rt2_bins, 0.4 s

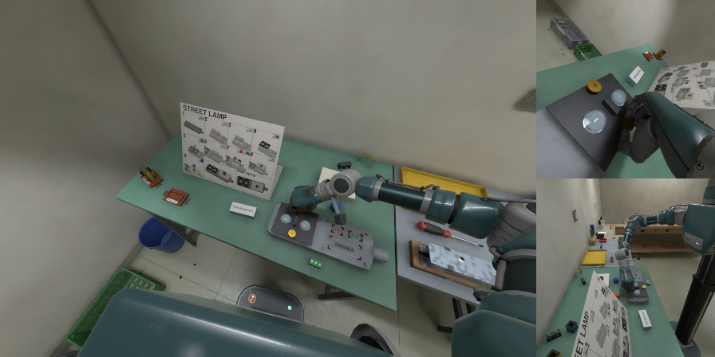R 424 -42 893, 4 2 -100, -11 99 1, 8, tips 14 31 107, 20 64 109, 7 45 69, -10 42 62, -21 41 56. Base. Camera 124 11 1510, 56 12 -82, 20 -98 0

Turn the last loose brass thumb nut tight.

0 128 128 128 128 128 128 215 122 116 131 129 140 132 128 128 128 128 128 128 128 128 128 128 128 128
